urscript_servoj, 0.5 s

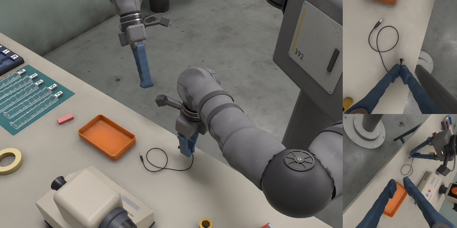R joints 114 63 -119 109 -71 68 -166, 479 -213 164, -1 57 -82, 3 82 57, 20. L joints 91 17 -103 110 -123 88 13, 422 -28 44, 5 -7 -100, -83 -56 0, 1. Camera 662 504 781, -24 -66 -71, -94 35 -1
servoj([1.9839, 1.0972, -2.0855, 1.9031, -1.2355, 1.1906, -2.9021]) # right
rq_move(215) # right
servoj([1.5798, 0.2899, -1.7904, 1.9208, -2.1481, 1.5411, 0.2240]) # left
rq_move(253) # left

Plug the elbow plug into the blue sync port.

servoj([1.9837, 1.0963, -2.0855, 1.9021, -1.2352, 1.1912, -2.9023]) # right
rq_move(255) # left
